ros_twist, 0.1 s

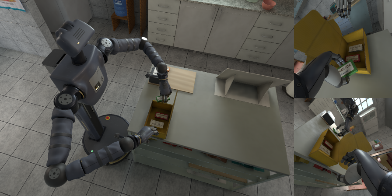R 504 -188 1034, 40 14 -90, 20 95 24, 39, tips 15 20 124, 21 74 125, 4 74 125, -13 75 121, -27 77 109. L 507 134 986, 2 -2 -100, -51 86 -3, 40, tips 14 -17 124, 24 -73 125, 6 -73 126, -10 -42 56, -22 -42 51. Base. Camera 586 -565 2002, -15 54 -83, 96 28 1

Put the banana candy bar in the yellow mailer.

right_twist: {linear: {x: 0.000, y: 0.000, z: 0.000}, angular: {x: 0.00, y: 0.00, z: 0.00}}
right_gripper: {position: 0.040}
right_thumb: {thumb_x: 0.000, thumb_y: 0.000, thumb_z: 0.000}
right_index: {index_x: 0.000, index_y: 0.000, index_z: 0.000}
right_middle: {middle_x: 0.000, middle_y: 0.000, middle_z: 0.000}
right_ring: {ring_x: 0.000, ring_y: 0.000, ring_z: 0.000}
right_little: {little_x: 0.000, little_y: 0.000, little_z: 0.000}
left_twist: {linear: {x: -0.004, y: -0.229, z: 0.004}, angular: {x: 0.04, y: 0.05, z: -0.90}}
left_gripper: {position: 0.026}
left_thumb: {thumb_x: 0.000, thumb_y: 0.000, thumb_z: 0.000}
left_index: {index_x: 0.000, index_y: 0.000, index_z: 0.000}
left_middle: {middle_x: 0.000, middle_y: 0.000, middle_z: 0.000}
left_ring: {ring_x: 0.000, ring_y: 0.000, ring_z: 0.000}
left_little: {little_x: 0.000, little_y: 0.000, little_z: 0.000}
cmd_vel: {linear: {x: 0.000, y: 0.000}, angular: {z: 0.00}}
